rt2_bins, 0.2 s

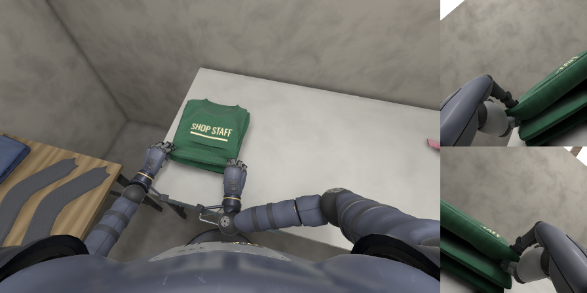R 425 -43 863, 81 -10 -58, 58 -7 81, 4, tips 22 33 125, 22 53 126, 9 51 128, -12 47 122, -28 49 109. L 489 192 863, 75 -32 -58, -53 23 -82, 3, tips 9 -34 125, 22 -50 126, 10 -54 129, -12 -47 122, -28 -49 110. Base. Head 0 60. Camera 117 0 1531, 50 0 -87, 0 -100 0

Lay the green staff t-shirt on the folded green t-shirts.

0 125 128 127 128 126 128 255 128 128 128 128 128 128 128 128 128 128 128 128 128 128 128 126 129 128 128 127 127 255 128 128 128 128 128 128 128 128 128 128 128 128 128 128 128 128 128 128 128 128
